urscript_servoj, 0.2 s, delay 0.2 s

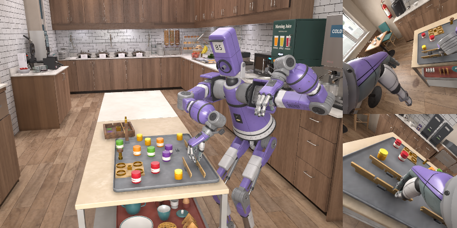R joints 119 -10 -97 73 54 -99 115, 541 129 31, 0 0 -100, 85 -52 0, 2, tips 15 38 126, 24 55 126, 6 55 126, -10 40 66. L joints 139 93 -61 118 95 -96 26, 388 392 300, 0 0 -100, -100 0 0, 96, tips 15 12 123, 21 -106 124, 4 -106 125, -13 -107 122. Torso joints 324. Base. Camera 1498 1055 632, -63 -73 -27, -75 66 -2
servoj([2.0753, -0.1758, -1.6897, 1.2813, 0.9433, -1.7314, 2.0045]) # right
rq_move(250) # right
set_thumb([0.015, 0.038, 0.126]) # right
set_index([0.024, 0.055, 0.126]) # right
set_middle([0.006, 0.055, 0.126]) # right
set_ring([-0.010, 0.040, 0.066]) # right
servoj([2.4306, 1.6206, -1.0661, 2.0632, 1.6521, -1.6835, 0.4518]) # left
rq_move(0) # left
set_thumb([0.015, 0.012, 0.123]) # left
set_index([0.021, -0.106, 0.124]) # left
set_middle([0.004, -0.106, 0.125]) # left
set_ring([-0.013, -0.107, 0.122]) # left
set_torso([0.324])
set_base([0.000, 0.000, 0.0000])

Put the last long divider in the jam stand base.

servoj([2.1017, -0.1640, -1.6619, 1.3044, 0.9596, -1.7600, 1.9942]) # right
rq_move(255) # right
set_thumb([0.017, 0.056, 0.119]) # right
set_index([0.022, 0.048, 0.122]) # right
set_middle([0.006, 0.051, 0.122]) # right
set_ring([-0.010, 0.040, 0.063]) # right
